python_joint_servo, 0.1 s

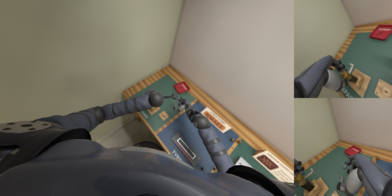R joints -10 27 -21 113 17 -36 65, 460 -114 119, 23 70 -68, 95 -31 0, 11, tips 18 28 106, 17 65 108, 7 43 74, -10 41 66, -21 39 59. L joints 29 16 -64 110 -4 -103 80, 450 39 139, 0 1 -100, -94 -33 0, 19, tips 15 -29 125, 23 -64 126, 6 -62 125, -10 -40 66, -21 -39 59. Torso joints 860. Base. Head 12 60. Camera 116 13 734, 49 10 -86, 21 -98 0
right.servo_j([-0.175, 0.467, -0.367, 1.981, 0.303, -0.635, 1.128])
right.gripper.move(0.011)
right.move_thumb(0.018, 0.028, 0.106)
right.move_index(0.017, 0.065, 0.108)
right.move_middle(0.007, 0.043, 0.074)
right.move_ring(-0.010, 0.041, 0.066)
right.move_little(-0.021, 0.039, 0.059)
left.servo_j([0.503, 0.280, -1.109, 1.913, -0.073, -1.796, 1.389])
left.gripper.move(0.019)
left.move_thumb(0.015, -0.029, 0.125)
left.move_index(0.023, -0.064, 0.126)
left.move_middle(0.006, -0.062, 0.125)
left.move_ring(-0.010, -0.040, 0.066)
left.move_little(-0.021, -0.039, 0.059)
torso.move(0.860)
base.move(0.000, 0.000, 0.000)
head.move(0.207, 1.042)

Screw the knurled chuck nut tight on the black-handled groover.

right.servo_j([-0.174, 0.467, -0.368, 1.980, 0.302, -0.635, 1.128])
right.move_thumb(0.017, 0.029, 0.106)
left.servo_j([0.550, 0.432, -1.151, 1.991, 0.090, -1.526, 1.156])
left.gripper.move(0.003)
left.move_thumb(0.015, -0.037, 0.123)
left.move_index(0.023, -0.060, 0.125)
left.move_middle(0.006, -0.061, 0.124)
left.move_ring(-0.010, -0.040, 0.063)
left.move_little(-0.021, -0.039, 0.056)
